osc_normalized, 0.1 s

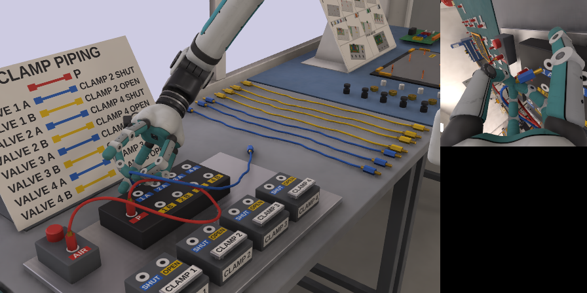R 616 351 107, -13 81 -57, -88 -36 -30, 1, tips 0 -9 133, 89 -29 145, 5 7 133, -6 7 133, -89 -29 145. Base. Camera -2 843 558, 57 -69 -45, -77 -64 -1

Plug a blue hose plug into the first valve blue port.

[0.000, 0.000, 0.000, 0.000, 0.000, 0.000, 1.00, 0.000, 0.000, 0.006, 0.000, 0.000, 0.000, 0.006, 0.000, 0.006, 0.000, 0.000, 0.000, 0.000, 0.000, 0.000, 0.000, 0.000, 0.000]
